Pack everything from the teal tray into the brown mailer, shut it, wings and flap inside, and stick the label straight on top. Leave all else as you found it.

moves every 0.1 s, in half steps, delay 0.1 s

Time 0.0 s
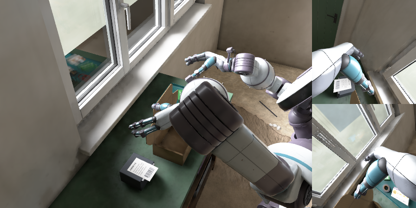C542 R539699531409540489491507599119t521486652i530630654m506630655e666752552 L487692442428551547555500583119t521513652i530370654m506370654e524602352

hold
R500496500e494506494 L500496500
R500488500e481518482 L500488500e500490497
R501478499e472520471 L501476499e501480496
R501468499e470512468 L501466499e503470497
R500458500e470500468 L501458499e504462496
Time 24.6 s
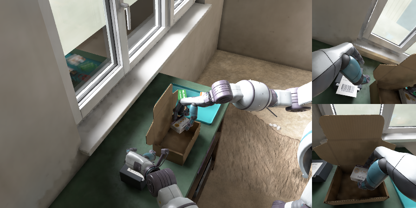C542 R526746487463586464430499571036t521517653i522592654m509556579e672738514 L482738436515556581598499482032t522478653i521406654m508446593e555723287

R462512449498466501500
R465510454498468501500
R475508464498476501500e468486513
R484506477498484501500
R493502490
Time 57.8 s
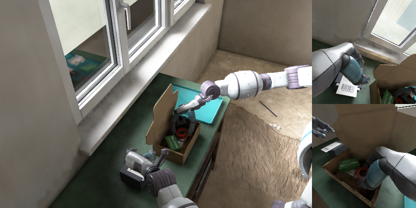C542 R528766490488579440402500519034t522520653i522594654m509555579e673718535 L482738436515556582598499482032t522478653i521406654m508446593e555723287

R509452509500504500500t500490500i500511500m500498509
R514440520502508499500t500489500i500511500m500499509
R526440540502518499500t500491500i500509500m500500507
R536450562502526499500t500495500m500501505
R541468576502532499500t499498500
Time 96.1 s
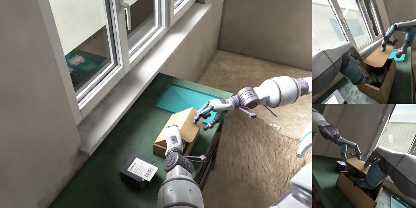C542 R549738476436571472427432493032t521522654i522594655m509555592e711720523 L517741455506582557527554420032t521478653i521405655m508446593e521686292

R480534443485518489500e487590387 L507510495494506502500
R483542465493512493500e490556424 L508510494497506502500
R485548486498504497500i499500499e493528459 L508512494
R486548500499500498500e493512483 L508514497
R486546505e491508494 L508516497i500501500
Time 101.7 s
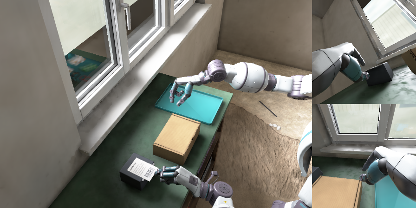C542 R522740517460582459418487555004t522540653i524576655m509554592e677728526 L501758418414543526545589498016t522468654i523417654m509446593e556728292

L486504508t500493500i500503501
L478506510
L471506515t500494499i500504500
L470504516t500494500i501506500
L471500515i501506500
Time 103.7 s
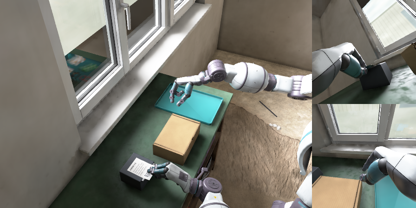C542 R522740517459582459418487555004t522540653i524576655m509554592e677728526 L492759423414543526544590498000t522449652i525432655m509446585e554730297

L500494500m500500496
L500484500m500499497
L502466503
L509450509
L515436519t501494498i501508497m500499499e488492504
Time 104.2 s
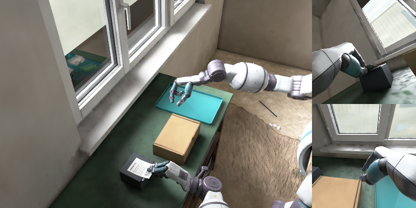C542 R522740517459582459418487555004t522540653i524576655m509554592e677728526 L492757424414544526545589498000t522449653i525433655m509446580e553729297

L522432528t501497499i500505498e486498515
L530438543t501498499i500504499m500499501e493514532
L540454557500498500500m500500503e502532552
L547472574500496500500e510548576
L552488588500496500500m500501502e518556595
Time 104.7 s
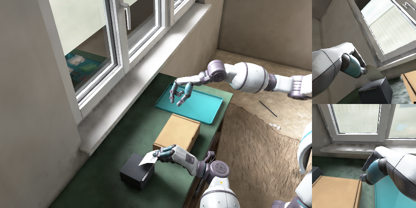C542 R522740517460582459418487555004t522540653i524576655m509554592e677728526 L499740433414544526545589498000t521450653i525433655m509444580e552732303

L555498596500496500500e523556603
L555498596501496502500e526550606
L555500596e529544607
L557502595500498500500m500500501e532538605
L556500590e531530600
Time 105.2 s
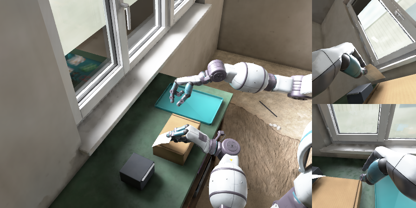C542 R522740517460582460418487555004t522540653i524576655m509554592e677728526 L514738458413544523545589500000t521450653i525434655m509445582e558746331

L550500582t501496499e528522588
L538500561t501495499i501505498m500500499e520512564
L524498537t501496499i501504499e511506541
L511500516i500503499
L505502507
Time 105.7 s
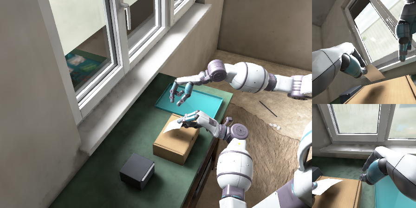C542 R522740518459582459418487555004t522540653i524576655m509554592e677728526 L526738477413543522545590501000t521450653i525433655m509445582e565751352

L501500502500500500500m500500501
L500500500
hold
hold
R494504485 L502508499
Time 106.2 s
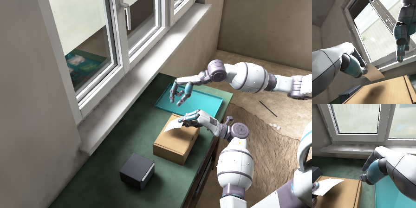C542 R522740517459582459418487555004t522540653i524576655m509554592e677728526 L527738478413544522545589501000t521450653i525433655m509445583e566752353

R489508466 L503520498
R478512440 L511534495
R468516420 L516542491500502500500
R466524409500498500500 L518546490e511504488
R468530413 L516542491e509502491
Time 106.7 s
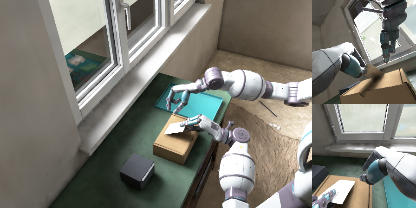C542 R517742506459582459418487555004t522540653i524576655m509554592e672734520 L529745477413544522545589500000t521450653i525433655m509445583e568753351

R476536427 L511532495
R484540445 L506522498
R490538468 L503510500
R495532486
R499522496
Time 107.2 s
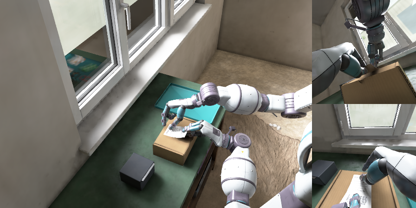C542 R511753488460582459417487555004t522541653i524576655m509554592e665742508 L531752475413543522545589500000t521450653i525433655m509445583e570753349

R502518499 Li501505498
R500518500t498499500 Lt501495499i501506498m500500499
Rt496498500 Lt501494498i501507498m500499498
Lt501493498m500499497
Rt494497501 Lt501492497i501508497
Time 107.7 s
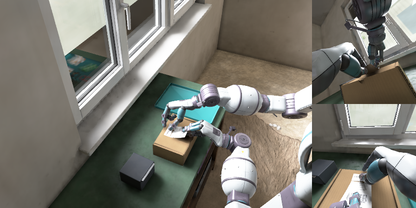C542 R511753488459581458417487555002t525543653i524576655m509554592e666742508 L531752475413544522545589500000t521450653i525434655m509445581e570753349

Rt493496501 Lt501494498i501506498
Lt500498499i500502499m500500501
Rt492496501 Lt500501500i500499500
Rt492495501
Rt491495501 Lt500501500i500498500
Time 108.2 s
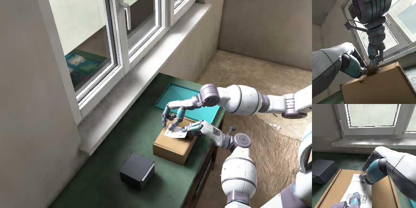C542 R511753488460581458417487555002t524543653i524576655m509554592e666742508 L531752475413544522545589500000t521451653i525433655m509444581e570753349

Rt491494501 Lt500501500
Rt490494501 Lt500503500i499496500
Lt500507500i499493500m500501503
Rt490494500 Lt500508500m500501506
Rt489493500 Lt501508500m500499505
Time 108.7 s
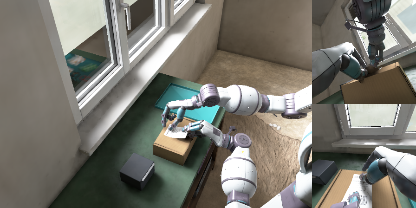C542 R511753488459581458417487555002t523542653i524576655m509554592e666742508 L532752475413544522545589500000t521455653i524429655m509444581e570753349

Lm500500507
Rt489493501 Li500499500m500501506
Rt489493501
L501500502m500500502
Rt489492501 Lt501502500m500500502
Lt501501500
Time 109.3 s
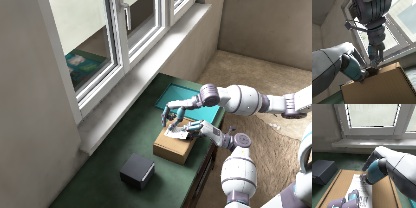C542 R511753488459581458417487555003t522542653i524576655m509554592e666743507 L531752475413544522545589500006t521461653i524425655m509446592e570753349

Rt488492500 Lm500500501
L501500502t501500500
hold
Rt488492501 L500500503
Rt488491501 Lt501499500
L500498503
Lt501498501
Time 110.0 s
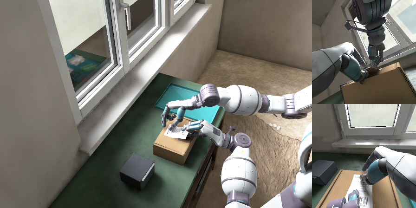C542 R511753488459581458417487555003t522542653i524576655m509554592e666743507 L531752475413543522545589500006t521461653i524425655m509446593e570753349

Rt488491501
hold
L498500501t501499500
Rt488490500
hold
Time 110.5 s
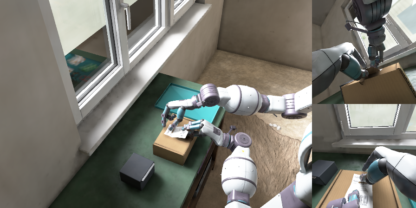C542 R511753488459581458417487555003t522542653i524576655m509554592e666743507 L532751475413544522545589500004t522459654i524425655m509446593e570753349

hold
L498500501t500500499
Rt488490501
Rt487490501 L500500500t499500500
L504500499t499500500
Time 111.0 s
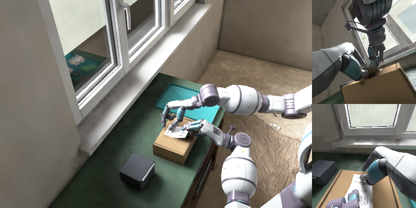C542 R510753488459581458417487555004t522541653i524576655m509554592e665743507 L531751475413544522545589500004t522459653i524425655m509446593e570753349

L506500498
L508500497
L508500497
L509500499t498497499
hold
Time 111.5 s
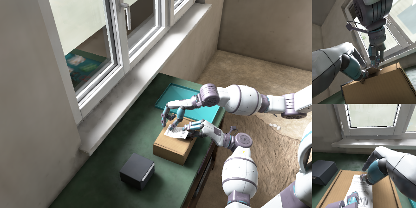C542 R510753488459581458417487555004t521541653i524576655m509554592e665743507 L532751474413543522545589500006t523461654i524425655m509446593e571753349

hold
L504498499t498497499
Lt498497499
hold
Lt498497499
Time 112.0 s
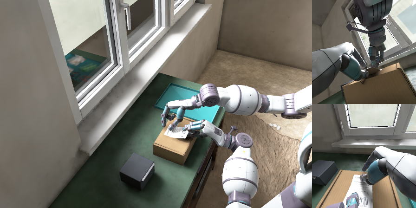C542 R510753488459581458417487555004t521541653i524576655m509554592e665743507 L533751474413543522545590500005t522460654i524425655m509446593e571753349

Lt498497499
hold
hold
L503500500t498498499
hold
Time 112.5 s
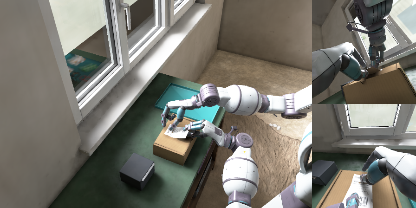C542 R510753488459581458417487555004t521540653i524576655m509554592e665743507 L533751474413543522545589500003t521459653i524425655m509446593e571753349

Lt499499500
Lt501501500
L500502500t502502501
hold
hold
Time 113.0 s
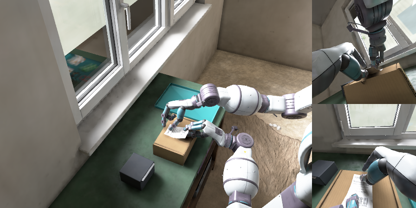C542 R510753488459581458417487555004t521541653i524576655m509554592e665743507 L534751474413543522545589500003t521459653i524425655m509446593e571754349

hold
Rt488491500 L497502502
L495504503
hold
Rt488492501
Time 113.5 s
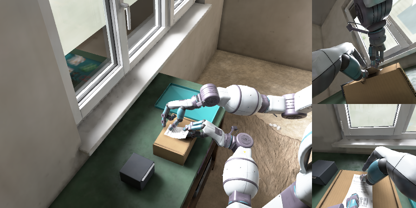C542 R511753488459581458417487555004t521541653i524576655m509554592e665743507 L533751474413543522545589500004t521459653i524425655m509446593e571754349

hold
hold
hold
R500516500 L501502502
R502512499 L503500500
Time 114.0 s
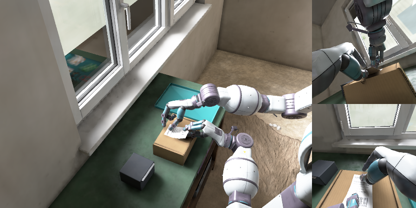C542 R511753488459581458417487555003t521541653i524576655m509554592e665743507 L533751474413543522545589500004t521459653i524425655m509446593e571754349

R510508498t489492500 L508500497
R523508494t491491500 L513500491
R534508486 L519498482
R541510481t495491501 L521494471e501500477
R533514484 L513488459e495496465
